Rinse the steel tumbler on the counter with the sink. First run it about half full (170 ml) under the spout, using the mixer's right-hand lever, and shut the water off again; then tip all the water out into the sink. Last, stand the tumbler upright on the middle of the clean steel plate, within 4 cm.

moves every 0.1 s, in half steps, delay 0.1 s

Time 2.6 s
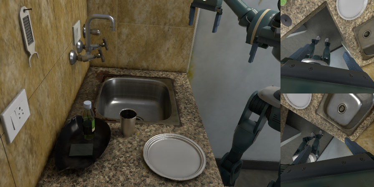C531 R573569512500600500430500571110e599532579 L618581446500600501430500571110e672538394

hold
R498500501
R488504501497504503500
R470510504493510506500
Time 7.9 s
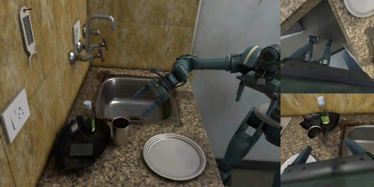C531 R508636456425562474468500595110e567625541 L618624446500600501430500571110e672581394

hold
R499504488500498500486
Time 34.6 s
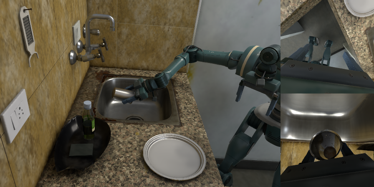C531 R489665515414551501514524404067e581623574 L618624446500600501430500571110e672581394

R502488501572454498500
R502484501587444498500
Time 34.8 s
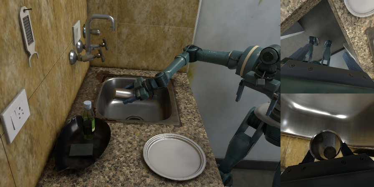C531 R489663515414552500528546416067e581622574 L618624446500600501430500571110e672581394

R503484503593440496500
R503484503595440498500
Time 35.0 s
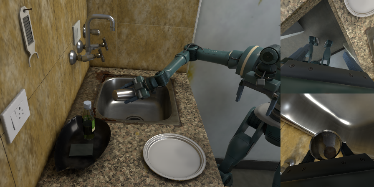C531 R490662515415552500540564434067e581621574 L618624446500600501430500571110e672581394

R504484501597438497500
R506478492597438497500
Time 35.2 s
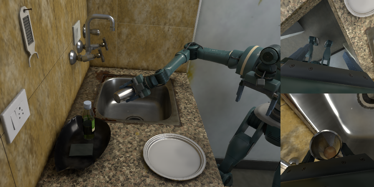C531 R490661516415553499551580469067e582619575 L618624446500600501430500571110e672581394

R510472483593438498500
R516464470591436499500
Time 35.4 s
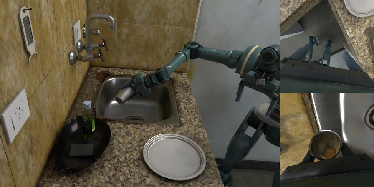C531 R491658515416554499553582521067e581618575 L618624446500600501430500571110e672581394

R520458459589434499500
R522452452587434498500
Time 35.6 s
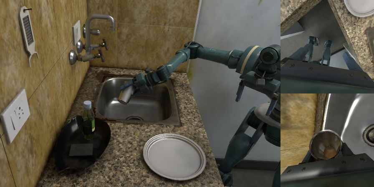C531 R493654511416555498544569557067e581618574 L618624446500600501430500571110e672581394

R525454449585436499500
R531460439573440500500
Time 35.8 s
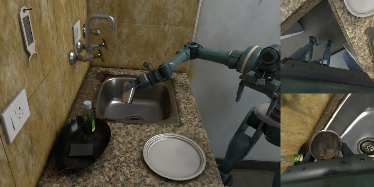C531 R495649506418556496528546584067e580619572 L618624446500600501430500571110e672581394

R537470427560448499500
R546484408539458499500e475522455
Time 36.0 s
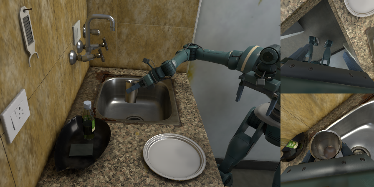C531 R499645500419558493508523597067e577622569 L618624446500600501430500571110e672581394

R557494392521468500500
R562500382509472502500
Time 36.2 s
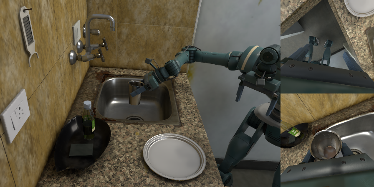C531 R502644492420559490497513599067e576623566 L618624446500600501430500571110e672581394

R563502380506474500500
R563502380504474499500
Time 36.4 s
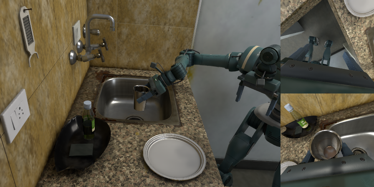C531 R511643477421559483485508599067e572628556 L618624446500600501430500571110e672581394

R565502379504474499500
R565502379504476501500
